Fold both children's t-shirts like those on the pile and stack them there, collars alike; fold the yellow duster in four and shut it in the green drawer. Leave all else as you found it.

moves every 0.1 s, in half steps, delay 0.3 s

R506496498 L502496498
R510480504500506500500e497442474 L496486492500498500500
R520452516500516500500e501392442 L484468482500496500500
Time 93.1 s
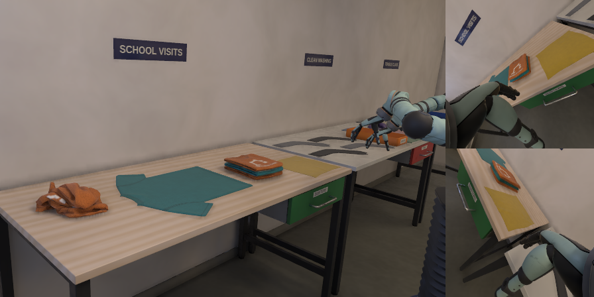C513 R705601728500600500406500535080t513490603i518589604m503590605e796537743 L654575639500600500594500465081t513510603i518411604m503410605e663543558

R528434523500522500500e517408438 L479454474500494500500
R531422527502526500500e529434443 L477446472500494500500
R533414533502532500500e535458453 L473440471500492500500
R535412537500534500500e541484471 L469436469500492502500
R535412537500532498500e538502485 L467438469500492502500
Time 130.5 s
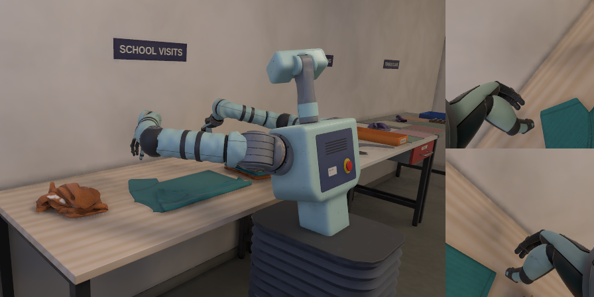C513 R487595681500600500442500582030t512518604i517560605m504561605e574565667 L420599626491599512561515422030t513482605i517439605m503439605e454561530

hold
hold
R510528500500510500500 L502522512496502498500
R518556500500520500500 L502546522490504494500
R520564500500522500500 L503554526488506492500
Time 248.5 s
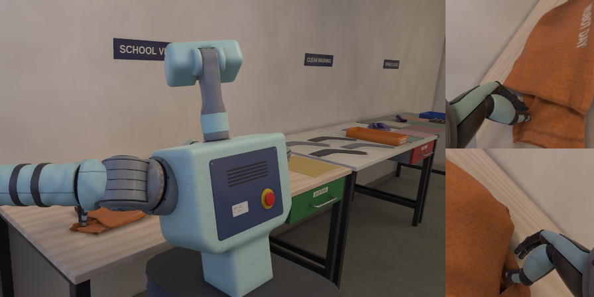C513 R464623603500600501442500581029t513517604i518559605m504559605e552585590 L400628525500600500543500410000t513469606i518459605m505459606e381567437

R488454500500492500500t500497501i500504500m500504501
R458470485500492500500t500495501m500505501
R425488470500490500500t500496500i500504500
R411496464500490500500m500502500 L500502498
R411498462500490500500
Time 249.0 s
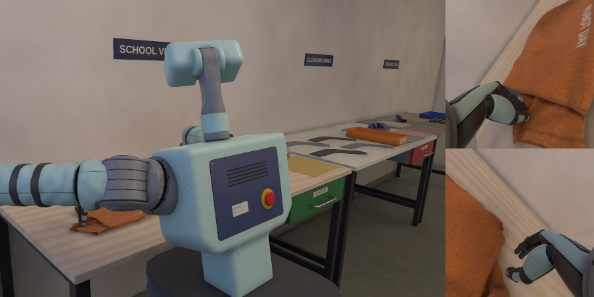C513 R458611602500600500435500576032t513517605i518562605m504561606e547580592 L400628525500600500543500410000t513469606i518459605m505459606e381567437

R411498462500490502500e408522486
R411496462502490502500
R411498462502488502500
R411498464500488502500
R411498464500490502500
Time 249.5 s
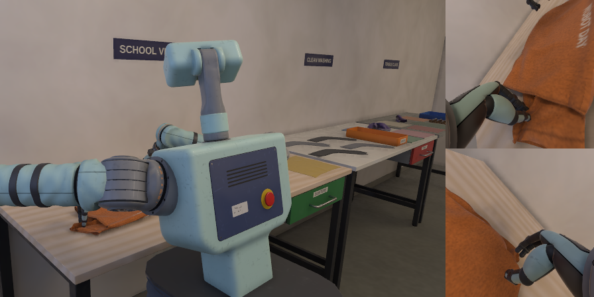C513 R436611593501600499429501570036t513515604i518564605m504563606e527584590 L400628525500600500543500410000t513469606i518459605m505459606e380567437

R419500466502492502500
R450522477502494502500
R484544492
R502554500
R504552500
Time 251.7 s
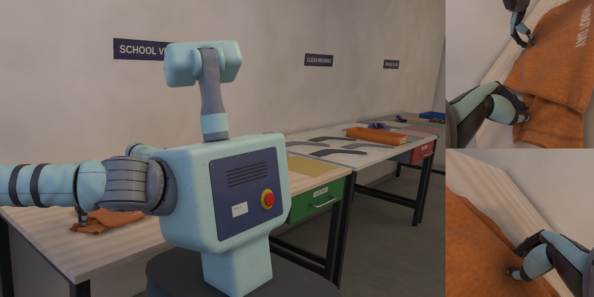C513 R412627584500600500422500562021t513521605i518554606m504554606e504592579 L400628525500600500543500410000t513469606i518459605m505459606e380568437

Rt500509499i500494500m500494500
Rt500508499i500494500m500494500
R502500500t500507499i500494499m500495499
Rt500507499i500493498m500494499
Rt501507498i500495498m500497498
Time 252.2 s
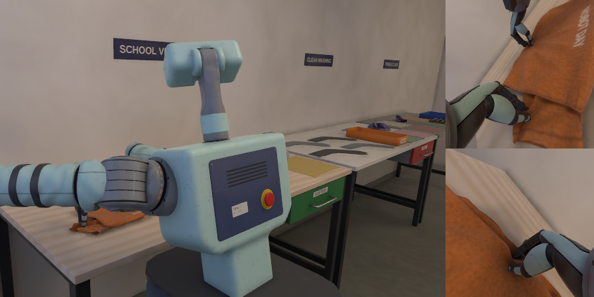C513 R412627584500600500422500562004t513529605i518546606m504545606e504592579 L400628525500600500543500410000t513469606i518459605m505459606e380568437

Rt501514495i499491496m500495497
Rt502520493i498487495m501493496
Rt502521492
hold
Rm500492496
R504500498
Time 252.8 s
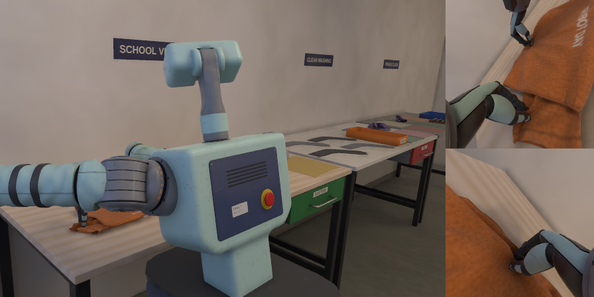C513 R412627584500600500422500562000t513530605i517542605m504543606e504592579 L400628525500600500543500410000t513469606i518459605m505459606e380568437

hold
hold
R504500498
hold
hold
R504500498
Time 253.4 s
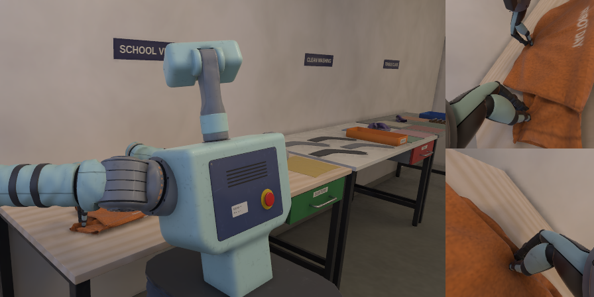C513 R412627583500600500422500563000t512530605i517542605m505543606e504592580 L400628525500600500543500410000t513469606i518459605m505459606e380568437

hold
R504500498
hold
R504500498
hold
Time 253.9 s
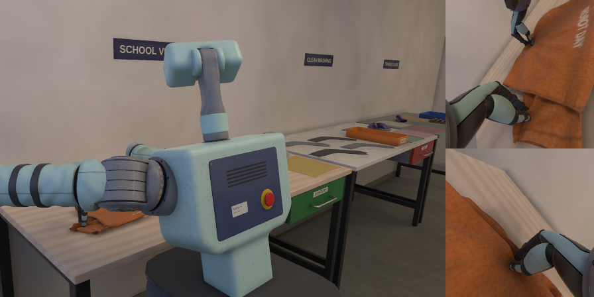C513 R412627583500600500422500563000t512530605i517542605m505543606e504592580 L400628525500600500543500410000t513469606i518459605m505459606e380568437

hold
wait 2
R506478496
R510454492
R512444490
R512444492
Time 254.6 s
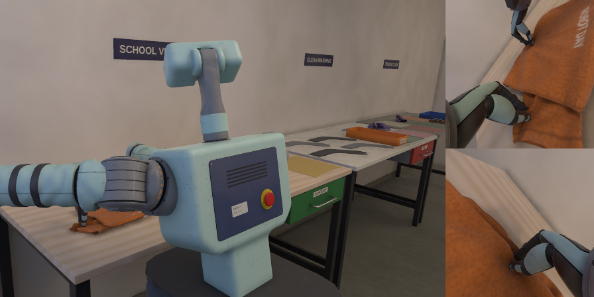C513 R413627583500600500422500563000t512530605i517542605m505543606e505592580 L400628525500600500543500410000t513469606i518459605m505459606e380568437

R510444492
R512444490
R520448482
R529450475500498498500
R533452473
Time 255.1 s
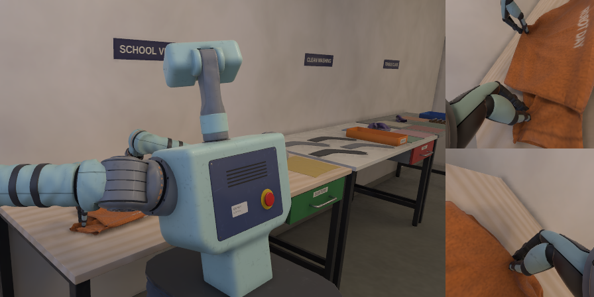C513 R416612581500600500422500563000t512530605i517541605m505543606e505586583 L400628525500600500543500410000t513469606i518459605m505459606e380568437

R533454473500496500500
R533454473
R533452473498498498500
R533452471498496498500
R533456471
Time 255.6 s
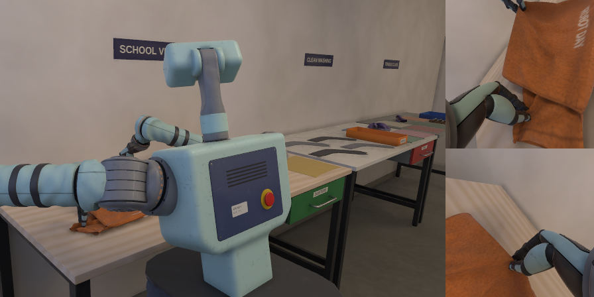C513 R424599574499600500421499561000t512530605i517541605m505543606e509579586 L400628525500600500543500410000t513469606i518459605m505459606e380568437

R533464469496496494500
R535474465494494490500
R535476465492494488500
R535478465492494488500
R535478465492492488500
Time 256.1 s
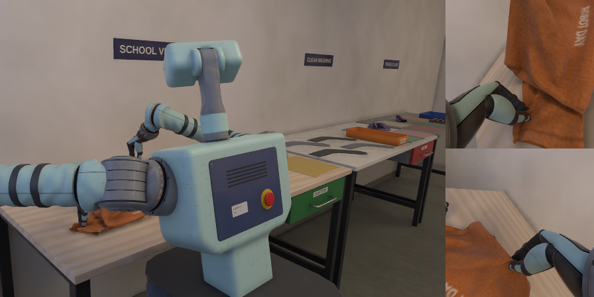C513 R432589567501600499419502558000t512530605i517541605m505543606e511571589 L400628525500600500543500410000t513469606i518459605m505459606e380568437

R535478465490492488500
R535478463490494488500
R535480465492494488500
R535494465492494486500e500486500
R533510465490494486500
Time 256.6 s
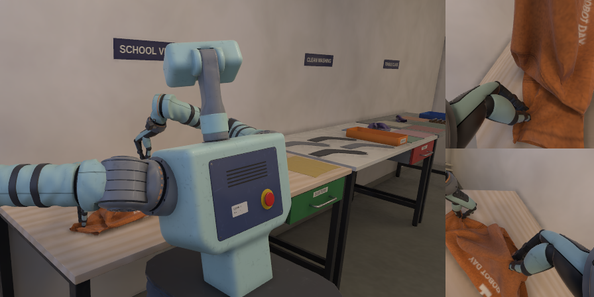C513 R443583556513599492416515552000t512530605i517541605m505543606e513558590 L400628525500600500543500410000t513469606i518459605m505459606e380568437

R533518467490494486500
R533518469492494484500
R533516467492494484500
R531516465492494486500
R531516467492492486500
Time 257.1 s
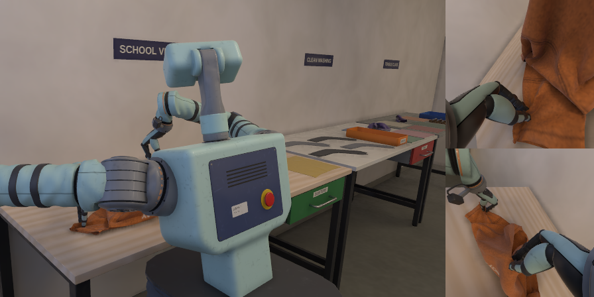C513 R452585547526596486416529545000t512530605i517541605m505543606e514555591 L400628525500600500543500410000t513469606i518459605m505459606e380568437

R533520467492492486500e494514498
R529530469492494486500
R527540473494496486500
R527546475494496488500
R525546474494496488500
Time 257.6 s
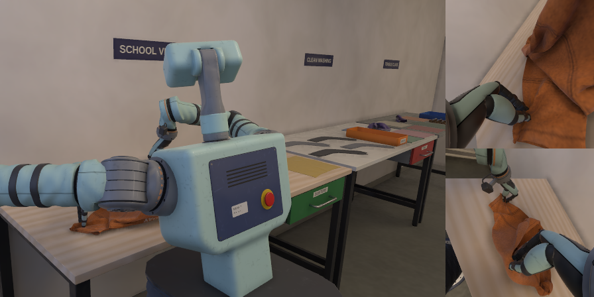C513 R461590538538591483418542538000t512530605i517541605m505543606e513556590 L400628525500600500543500410000t513469606i518459605m505459606e380567437

R525546474494496488500e492542496
R525544474494496490500e492544496
R516526484496498494500e498526498
Re500510498
hold
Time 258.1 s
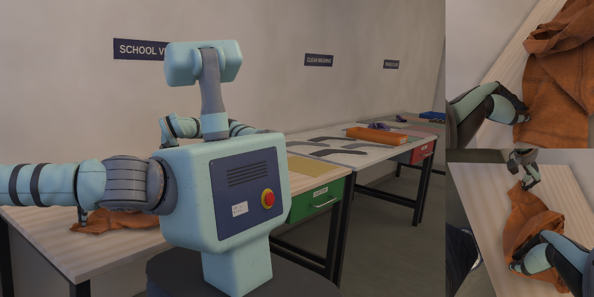C513 R468603531550584480422554532000t512530605i517541605m505543606e511564590 L400628525500600500543500410000t513469606i518459605m505459606e381567437

hold
hold
hold
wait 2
R504514494
R508530490
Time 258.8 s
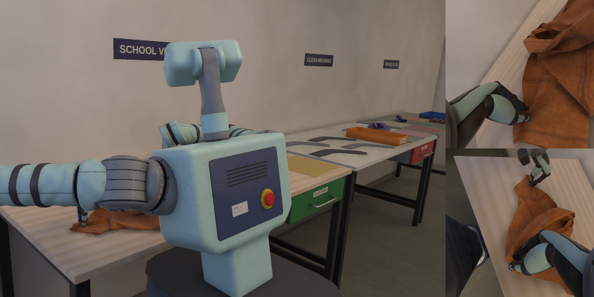C513 R470606529553582479423557530000t512530605i517541605m505543606e511567589 L400628525500600500543500410000t513469606i518459605m505459606e381567437

R510536490
R508532492t502520492
R506518494502500500500t501513495i500496498m499498498
Rt501499498i501511501m499509499
Rt500489499i501517500m499517499
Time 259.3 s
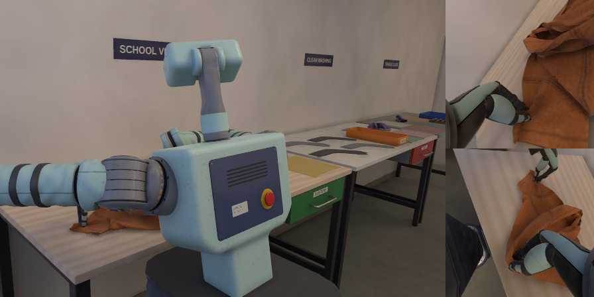C513 R471613527553582479424557530000t512530605i517541605m505543606e511571589 L400628525500600500543500410000t513469606i518459605m505459606e381567437

Rt500486500i500519500m500516499
Ri500512500m500511500
Rt500494500
Rt500498500
hold
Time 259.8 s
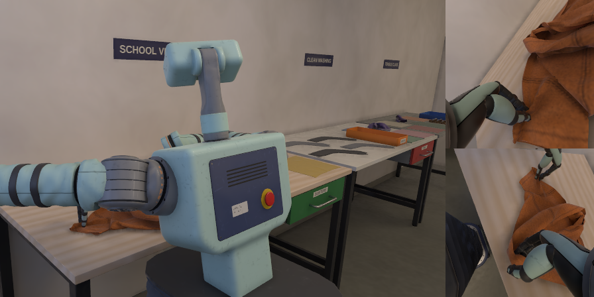C513 R472614527553583479423556531025t512521604i518558606m504558605e511573589 L400628525500600500543500410000t513469606i518459605m505459606e381567437

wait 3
R502496498
hold
R502496498
hold
R502496498
hold
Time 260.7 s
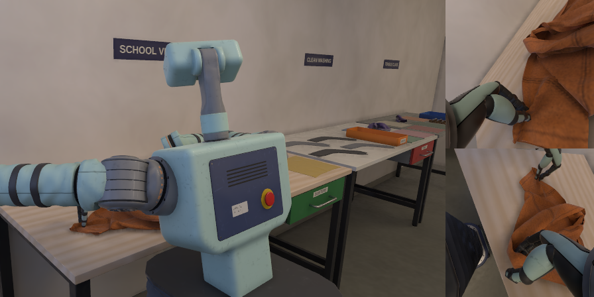C513 R472614527553583479423556531031t512517604i518561606m504561605e511573589 L400628525500600500543500410000t513469606i518459605m505459606e381567437

R502492500
R502470510500500504500e512486506
R502446522502500508500e520468510
R501438526504500508500e522456512
R501436526504500508500e524454510
R499436526504500506500e526454511
R499440532504500506500e528462507
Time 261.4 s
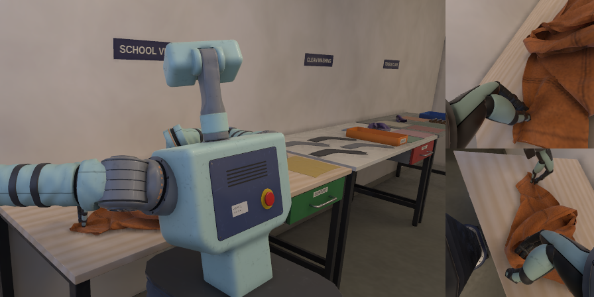C513 R472608529550584480422554531031t512517604i518561606m504561605e513568590 L400628525500600500543500410000t513469606i518459605m505459606e380567437

R499462552506504512500
R499484572508506516500
R498492582510508516500
R498494582510508516500
R498494580510508516500e558532503
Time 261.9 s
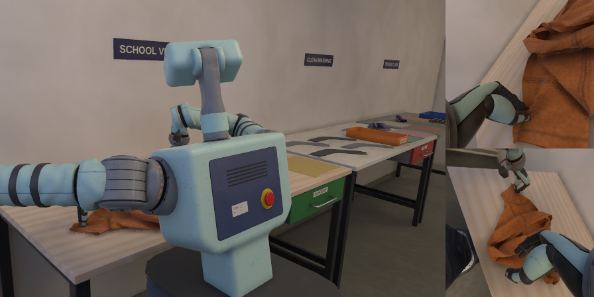C513 R471593541540590483417543535031t512517604i518561606m504561605e526559593 L400628525500600500543500410000t513469606i518459605m505459606e381567437

R496494582510510516500e550534499
R496496582510510516500e550534497
R498494580512508518500e544534495
R498494580512508518500
R496496582510508516500
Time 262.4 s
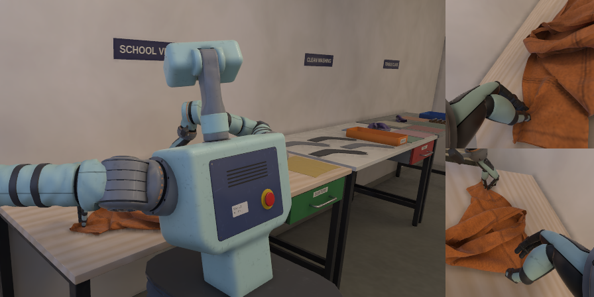C513 R470592563526596487415529544031t512517604i518561606m504561605e540565594 L400628525500600500543500410000t513469606i518459605m505459606e380567437

R496494582510508516500
R497494574510508516500
R499496544508506510500
R500500512504502504500
Re494514498
